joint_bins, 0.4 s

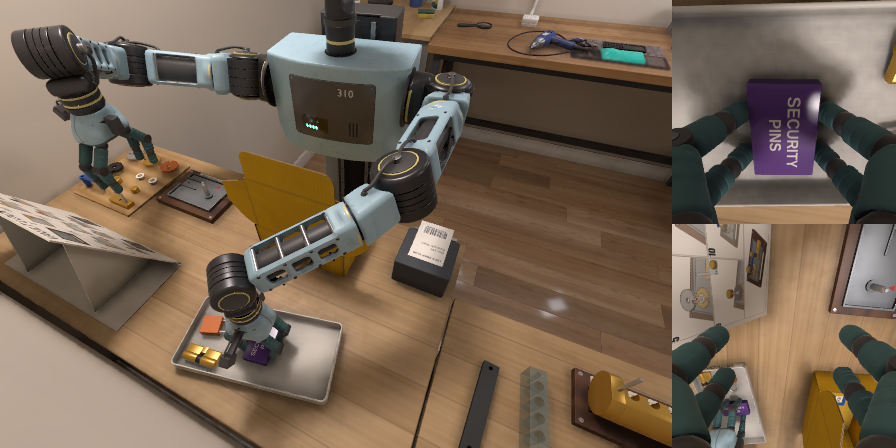R joints 108 72 -81 109 -76 112 40, 410 -332 256, 1 0 -100, -100 0 -1, 80, tips 19 -48 131, 19 48 131, -19 48 131, -19 -48 131. L joints 91 0 -110 52 -77 75 -35, 560 3 18, 0 0 -100, 9 -100 0, 46, tips 19 31 131, 19 -31 131, -19 -31 131, -19 31 131. Torso joints 678. Base. Camera 738 248 647, -62 -25 -74, -35 94 -3

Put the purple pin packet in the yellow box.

128 128 128 128 128 128 128 181 128 128 128 128 128 128 128 128 128 128 128 128 133 130 130 132 129 132 129 68 128 127 128 128 129 128 128 129 128 128 127 128 128 128 128 128
